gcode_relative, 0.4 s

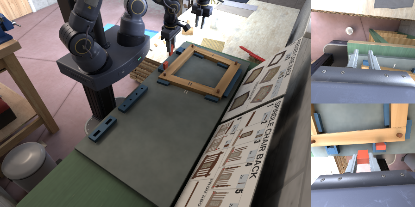R 315 153 137, 0 9 -100, 0 -100 -9, 29. L 325 484 119, 0 0 -100, 100 0 0, 26. Base. Camera 752 -663 719, -37 56 -74, 84 54 0

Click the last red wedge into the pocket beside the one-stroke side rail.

T1 G91 G1 X1.7 Y91.8 Z-5.9 A0.9 B0.3 C-0.1 S19.2
